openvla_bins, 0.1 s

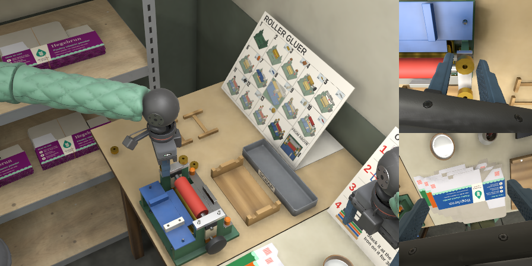R 325 207 911, -1 69 72, 49 64 -60, 110. L -92 86 1243, -2 69 72, -28 -70 66, 33. Base. Camera 1103, 1 -69 -73

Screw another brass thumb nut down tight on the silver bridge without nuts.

128 128 128 128 128 128 255 127 122 123 129 122 121 77 128 128 128
